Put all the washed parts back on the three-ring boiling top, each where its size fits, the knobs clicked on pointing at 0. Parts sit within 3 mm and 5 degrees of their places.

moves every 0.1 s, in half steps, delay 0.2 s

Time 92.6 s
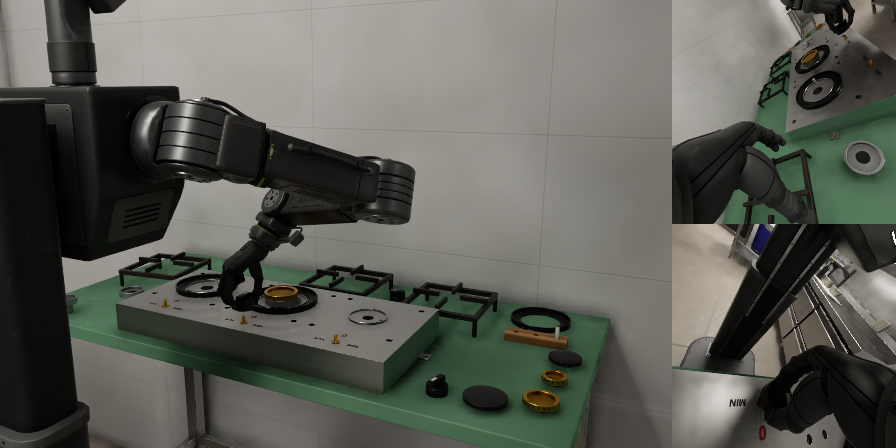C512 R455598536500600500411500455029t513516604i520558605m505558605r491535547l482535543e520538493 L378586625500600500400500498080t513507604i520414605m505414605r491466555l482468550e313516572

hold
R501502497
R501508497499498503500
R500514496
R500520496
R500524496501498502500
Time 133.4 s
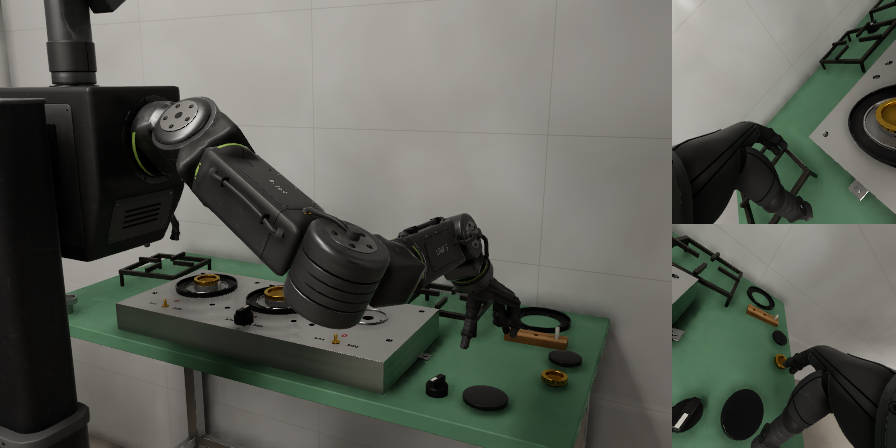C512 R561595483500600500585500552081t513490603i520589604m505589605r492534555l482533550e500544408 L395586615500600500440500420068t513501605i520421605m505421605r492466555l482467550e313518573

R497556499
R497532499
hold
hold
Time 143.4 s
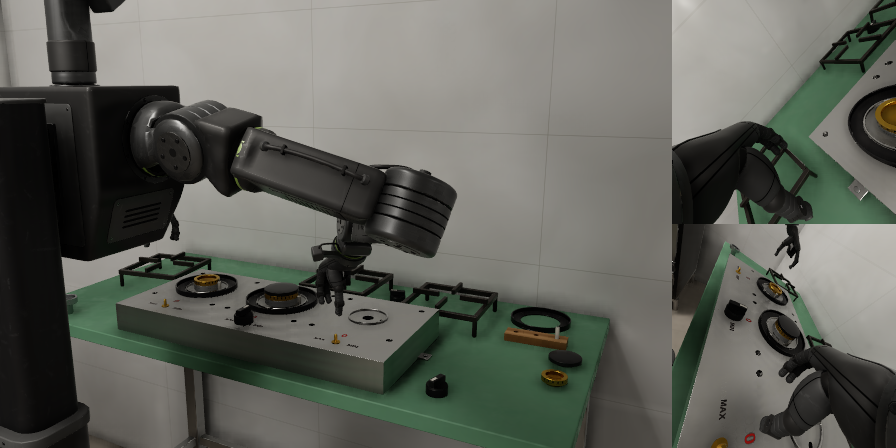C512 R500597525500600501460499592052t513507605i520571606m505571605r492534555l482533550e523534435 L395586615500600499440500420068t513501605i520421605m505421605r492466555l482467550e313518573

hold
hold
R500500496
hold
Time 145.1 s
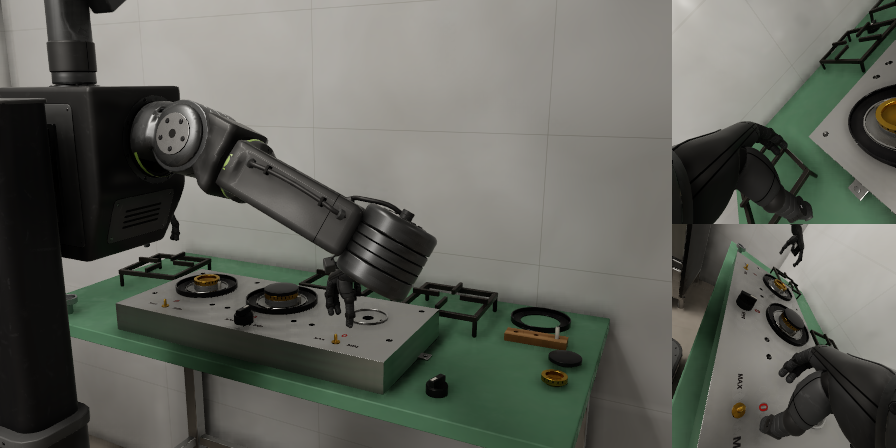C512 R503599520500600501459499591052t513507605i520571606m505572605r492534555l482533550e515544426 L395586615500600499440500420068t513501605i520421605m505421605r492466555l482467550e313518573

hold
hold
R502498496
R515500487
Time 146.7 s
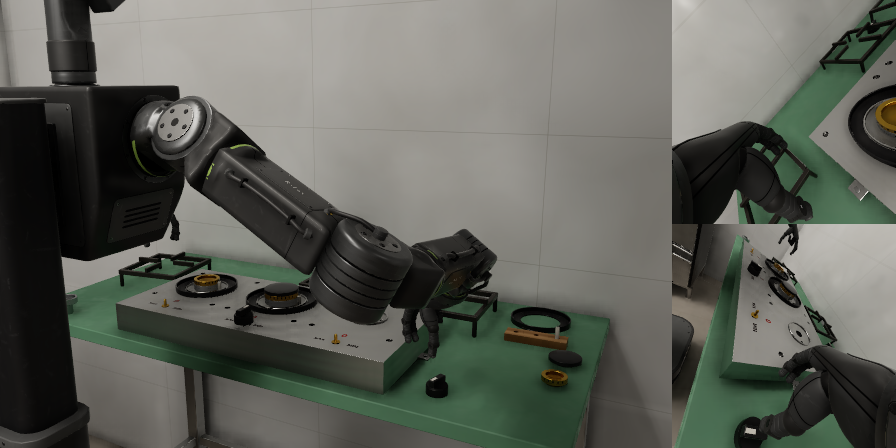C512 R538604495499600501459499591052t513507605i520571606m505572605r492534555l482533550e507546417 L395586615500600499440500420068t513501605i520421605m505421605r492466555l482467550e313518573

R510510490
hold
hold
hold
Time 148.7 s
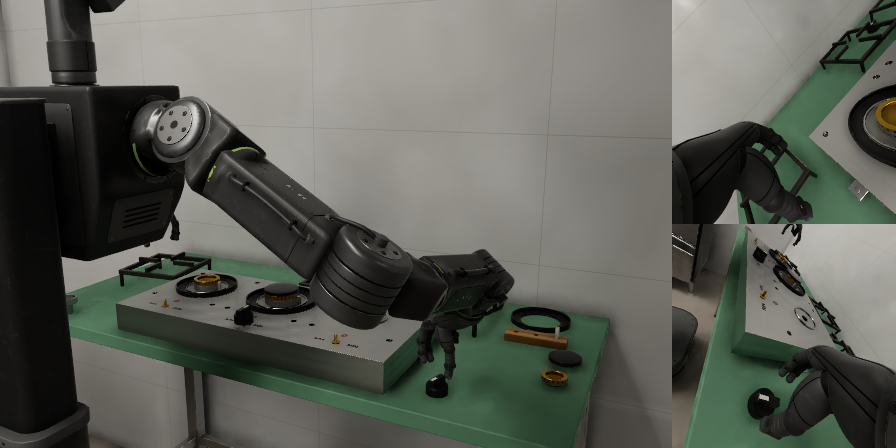C512 R543612492500600499460501592052t513507605i520571606m505572605r492534555l482533550e507549419 L395586615500600499440500420068t513501605i520421605m505421605r492466555l482467550e313518573

R497534499i500496500m500495500e502512511
R499522498i500495500m500495500
R499512498t500503500i500495500m500495500
Rt500504500i500495500m500495500
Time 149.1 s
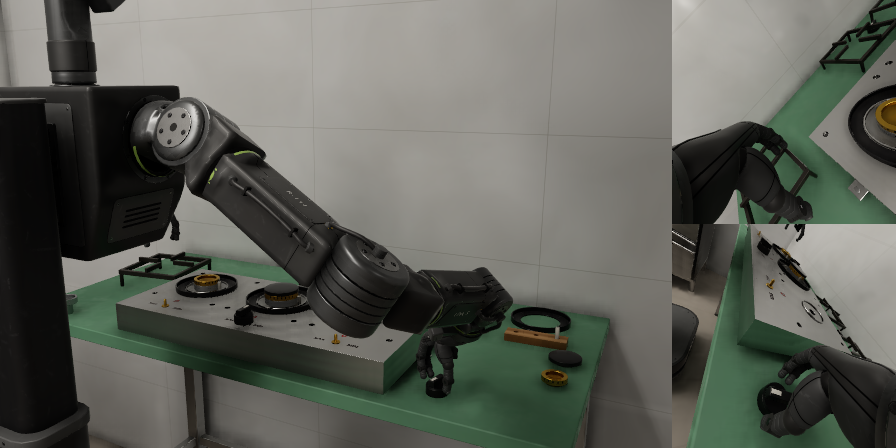C512 R543618492500600500460500592046t513510605i520568606m505567605r492534555l482533550e506552421 L395586615500600499440500420068t513501605i520421605m505421605r492466555l482467550e313518573

Ri500494500m500495500
Rt500504500i500494500m500495500
Rt500505500i500494500m500495500
Rt500500499i500499500m500495500
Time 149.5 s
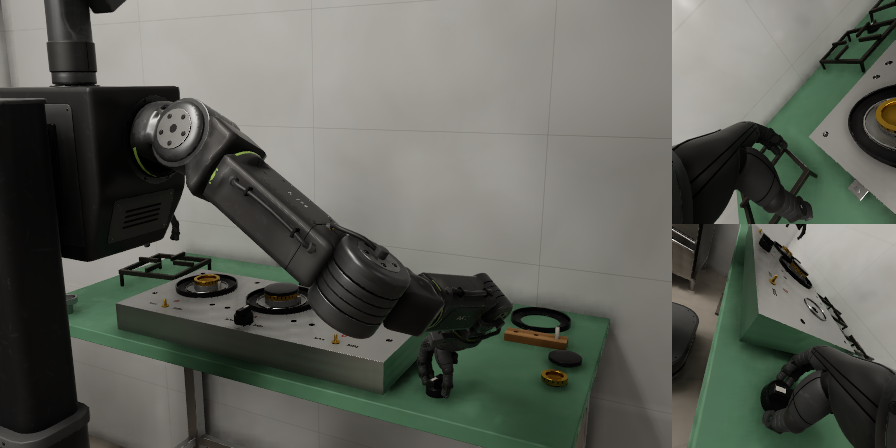C512 R543620492500600500460500592036t513514605i520562606m505562605r492534555l482533550e507552421 L395586615500600499440500420068t513501605i520421605m505421605r492466555l482467550e313518573

Rt500508499i500496499m500497499
Rt501516497i499493498m500495498r500500498l501500498
Rt501522495i499490498m500492497
Ri499491498m500492497r500500497
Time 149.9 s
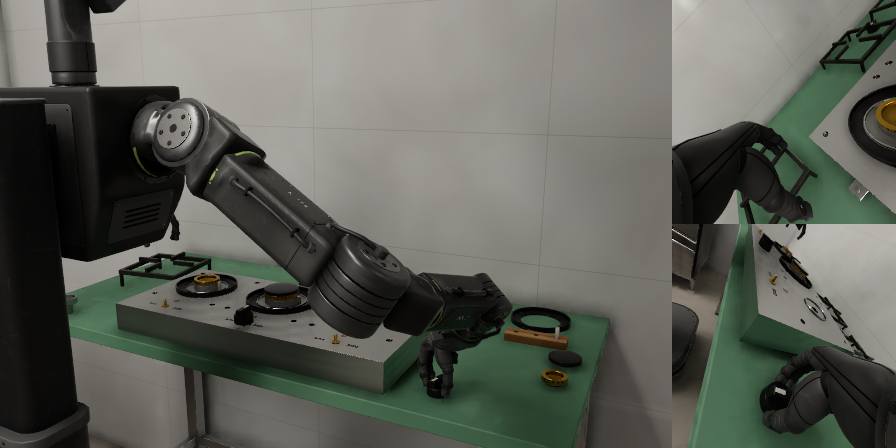C512 R543620492500600500460500592033t513513605i520559606m505558606r492534555l482533550e507552421 L395586615500600499440500420068t513501605i520421605m505421605r492466555l482467550e313518573

Rt501521495i499489497m500489496l501500498e520470498
Ri498488497r500500498e538438499
Rr500500498l500500498e551416505
Re554410513
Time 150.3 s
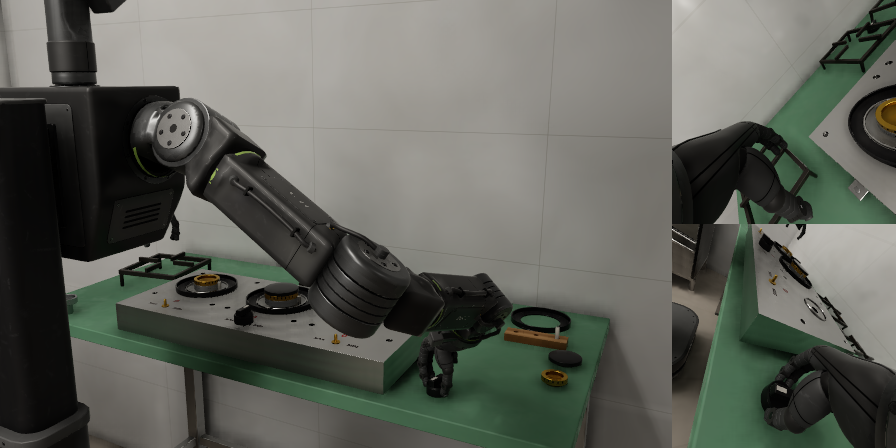C512 R543620492500600500460500592030t513517604i521559606m506559605r492534553l483533548e507552421 L395586615500600499440500420068t513501605i520421605m505421605r492466555l482467550e313518573

R499498498t502520495r500500498l500500498e551414521
Re545424525
Rr500500498l500501498e540430530
Re533444529
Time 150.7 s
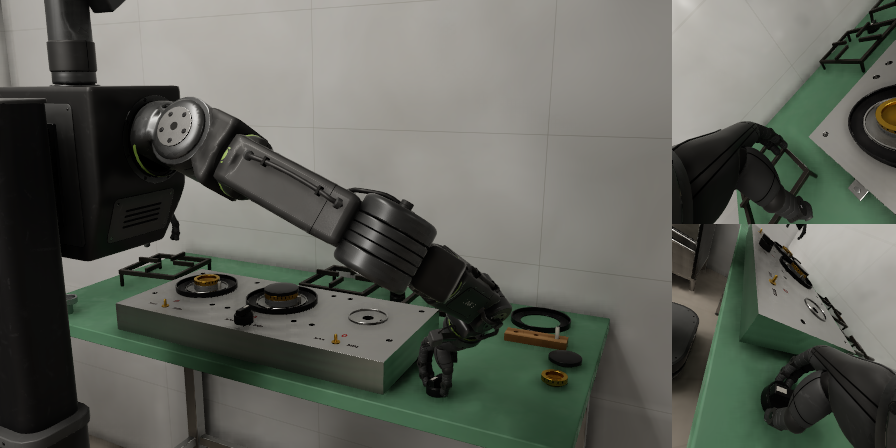C512 R543620492500600500460500591030t513516604i520558606m506559605r492533551l482533546e515538423 L395586615500600500440500420068t513501605i520421605m505421605r492466555l482467550e313518573

Re523456524
Rr500501499l500501499e520468523
R500498496
Re511482515
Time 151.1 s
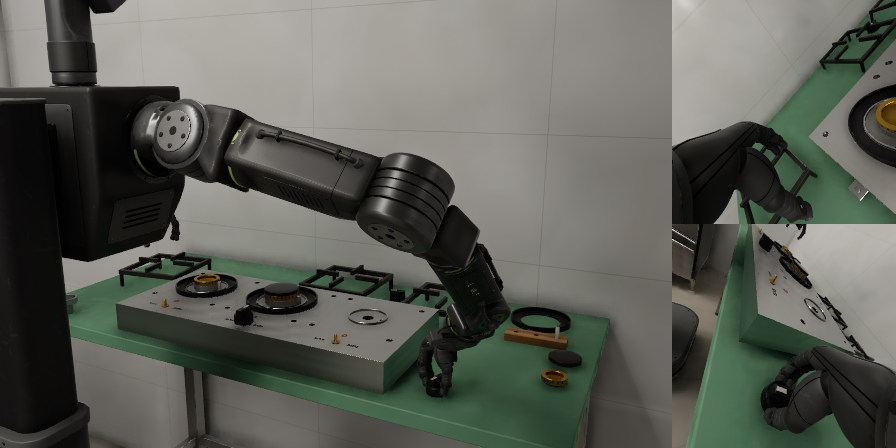C512 R543620492500600500460500592030t513516604i520558606m506558605r492533549l482534544e521528427 L395586615500600499440500420068t513501605i520421605m505421605r492466555l482467550e313518573

hold
Rm499490496r499501499l500501499e506488510
hold
Re509490511
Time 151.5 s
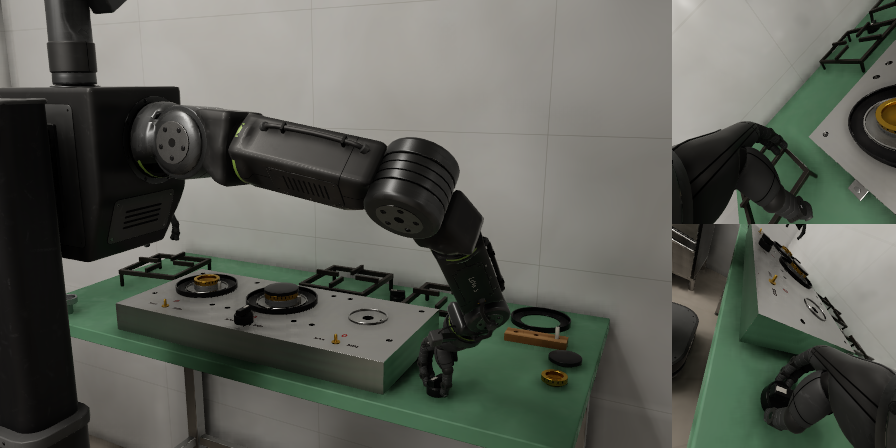C512 R543620492500600500460500592030t513516604i520558606m506558605r492534548l482534543e523525430 L395586615500600500440500420068t513501605i520421605m505421605r492466555l482467550e313518573

hold
hold
hold
R497480499500506500500 L489498504500508500500
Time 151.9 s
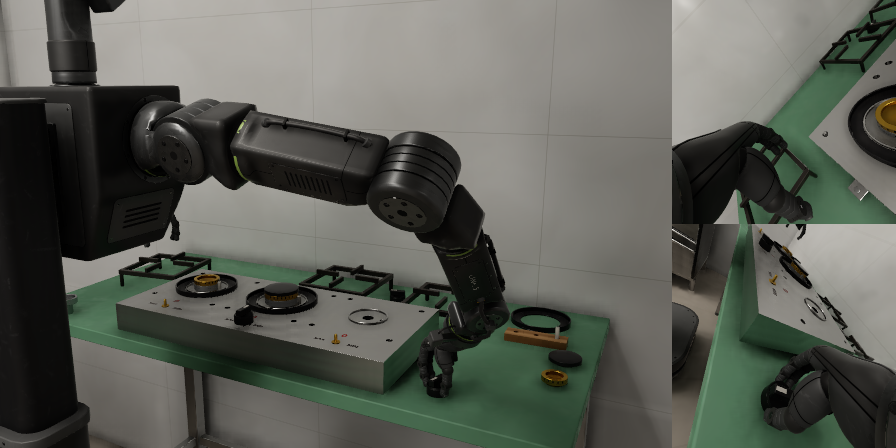C512 R543620492500600500460500592030t513516604i520558606m505558605r491535547l482535543e524523431 L395587615500600499440500420068t513501605i520421605m505421605r492466555l482467550e313518573

R496460500500514500500 L477500509500514500500
R489438509500526500500 L463500517500524500500
R479426516500536500500 L451500524500534500500
R467424531500544500500 L441498530500540500500
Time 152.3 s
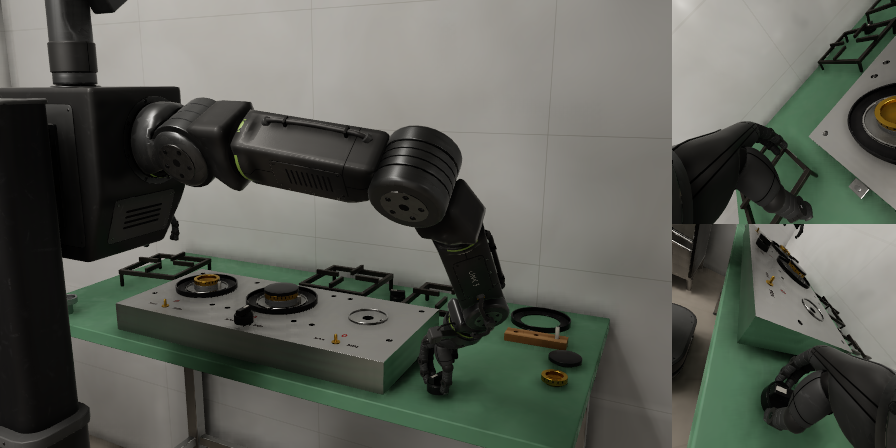C512 R543618492500600500462500593030t513516604i520558606m505558605r491535547l482535543e524521430 L394586616500600499437499422068t513501605i520421605m505421605r492466555l482467550e312518572

R455428542500548500500e485454470 L438498533500544500500
R448442551500546500500e487474477 L445498532502540499500
R448454553503544501500e491488484 L453498527502534499500
R443466554503542501500 L461498520502528499500
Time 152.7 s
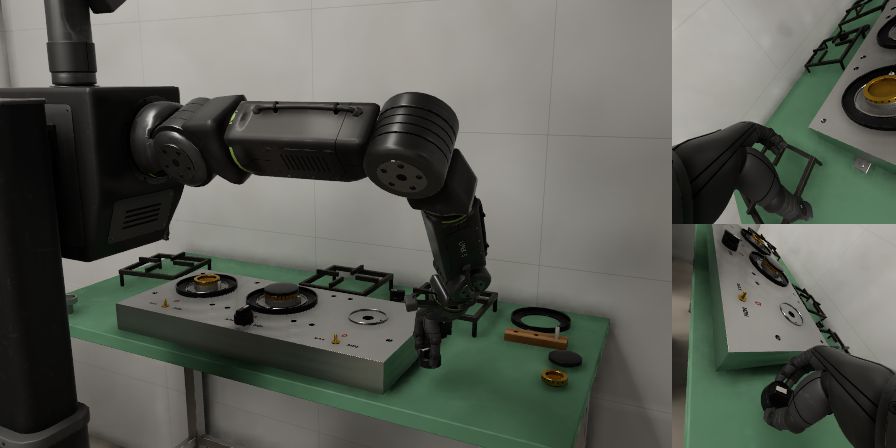C512 R540608495500600499480501598030t513516604i520558606m505558605r491535547l482535543e522512426 L387587619499600499425499434068t513501605i520421605m505421605r492466555l482467550e308517568

R441474555503542501500 L470498515502522499500
R436480558503542501500 L476498511502518499500
R434484561504546500500 L483498507
R430486566503550498500 L490498503500506500500
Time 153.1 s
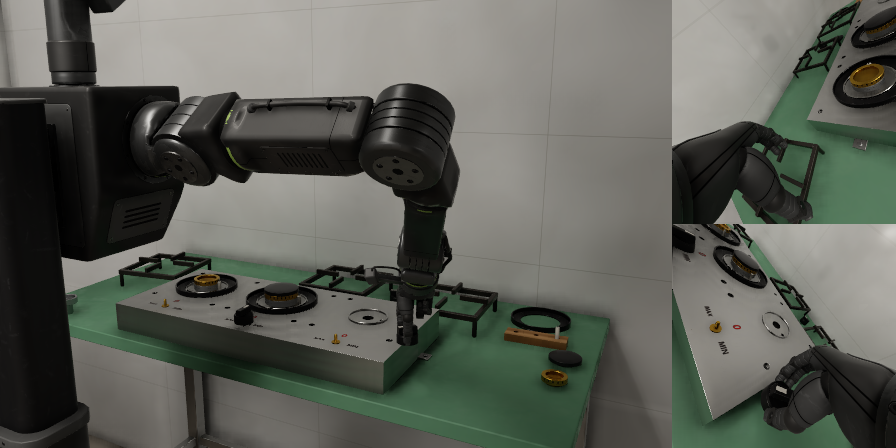C512 R530601504499600498506502600030t513516604i520558606m505558605r491535547l482535543e521510424 L379587623500600500413500450068t513501605i520421605m505421605r492466555l482467550e307517567

R426488568503554498500
R423490570503556498500
R419490568503556498500
R417492564503554498500
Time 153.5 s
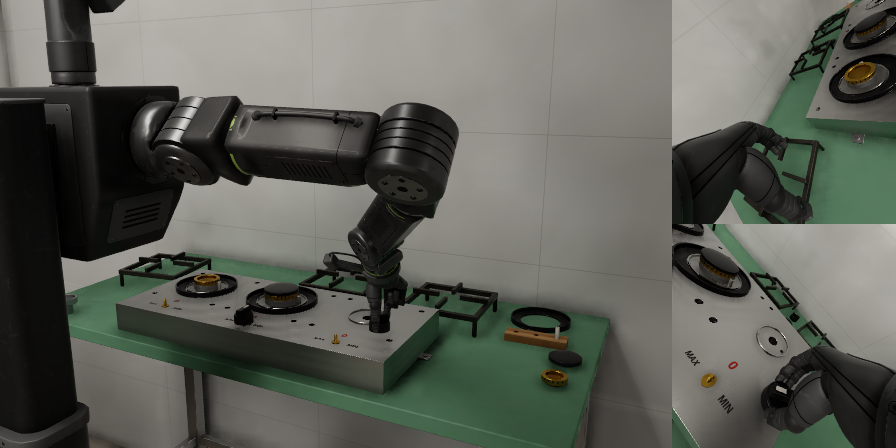C512 R518599513499600498531502595030t513516604i520558606m505558605r491535547l482535543e523516428 L377586625500600500411500454068t513501605i520421605m505421605r492466555l482467550e307517567

R424492556502550499500
R430494547502544499500e510574598
R433496541501538502500t500520495r500501500e513538615
R429498541501528506500e521486640
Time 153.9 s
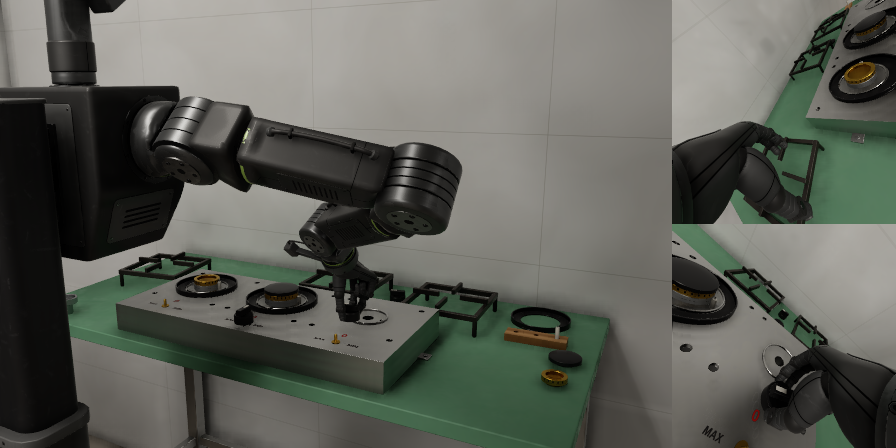C512 R507598523499600499555501584030t513516604i520558606m505558605r491535547l482535543e526529441 L377586625500600500411500454068t513501605i520421605m505421605r492466555l482467550e307517567

R444498530499522503500e525422663
R471496517499520498500e515384662
R489494509497520495500e502378647
R494494506497520495500e488398627
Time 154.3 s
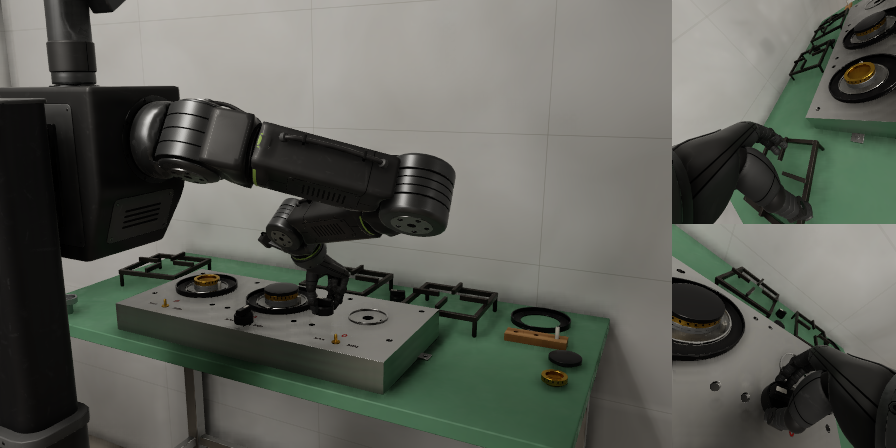C512 R493598531496600501571502570030t513516604i520558606m505558605r491536547l482535543e529531461 L377586625500600500411500454068t513501605i520421605m505421605r492466555l482467550e307517567

R486494508498518497500e475420616
R476496514497520499500e462428621
R455496526497530499500e430428656
R436496537499540498500e400428678
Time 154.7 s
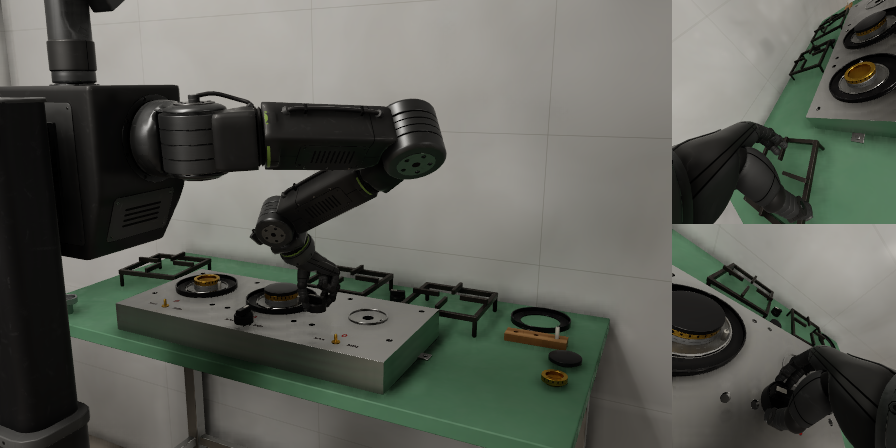C512 R491598533499600501578501563030t513516604i520558605m505558605r491536547l482535542e528514483 L377586625500600500411500454068t513501605i520421605m505421605r492466555l482467550e307516567

R419494544499548498500e375440676
R410494545499552498500e365456654
R405494543499552498500e370470626
R404492542500552500500e376480601
